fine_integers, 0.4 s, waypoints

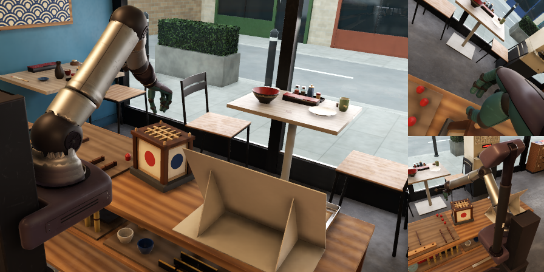R 677 206 1059, 1 0 -100, 99 -13 1, 25, tips 15 29 123, 24 68 125, 6 68 125, -10 40 65, -22 39 59. Base. Camera -459 -744 1580, 77 50 -39, 56 -83 5
67715,20567,105908,23592,20615,89,2468,1531,2852,12343,2366,6802,12510,625,6837,12489,-969,4024,6528,-2157,3920,5901,0,0,0

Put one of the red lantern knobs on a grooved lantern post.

71455,30069,92182,23042,21272,69,2951,1499,2453,12395,2386,6913,12536,622,6979,12533,-971,4030,6572,-2141,3919,5934,-3,-2,1
